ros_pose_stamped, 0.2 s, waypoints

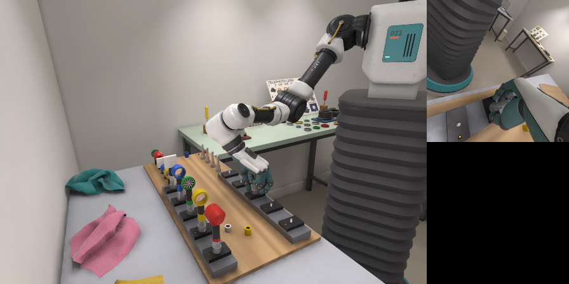R 467 -307 63, 0 0 -100, -22 97 0, 26, tips 15 26 124, 24 68 126, 6 67 125, -10 40 66, -21 39 60. Base. Camera 1088 -23 459, -77 -54 -34, -56 83 -4
pose: {position: {x: 0.4670, y: -0.3065, z: 0.0631}, orientation: {x: -0.112, y: 0.994, z: 0.000, w: 0.001}}
gripper: {position: 0.0263}
thumb: {thumb_x: 0.0151, thumb_y: 0.0263, thumb_z: 0.1244}
index: {index_x: 0.0242, index_y: 0.0678, index_z: 0.1258}
middle: {middle_x: 0.0062, middle_y: 0.0674, middle_z: 0.1253}
ring: {ring_x: -0.0100, ring_y: 0.0401, ring_z: 0.0660}
little: {little_x: -0.0212, little_y: 0.0394, little_z: 0.0597}
base: {forward: 0.0000, left: 0.0000, turn_left: 0.000}

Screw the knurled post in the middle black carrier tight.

pose: {position: {x: 0.4669, y: -0.3069, z: 0.0632}, orientation: {x: -0.112, y: 0.994, z: 0.001, w: 0.001}}
gripper: {position: 0.0264}
thumb: {thumb_x: 0.0154, thumb_y: 0.0262, thumb_z: 0.1244}
index: {index_x: 0.0243, index_y: 0.0686, index_z: 0.1254}
middle: {middle_x: 0.0062, middle_y: 0.0673, middle_z: 0.1253}
ring: {ring_x: -0.0101, ring_y: 0.0401, ring_z: 0.0659}
little: {little_x: -0.0213, little_y: 0.0394, little_z: 0.0594}
base: {forward: 0.0001, left: -0.0001, turn_left: 0.000}
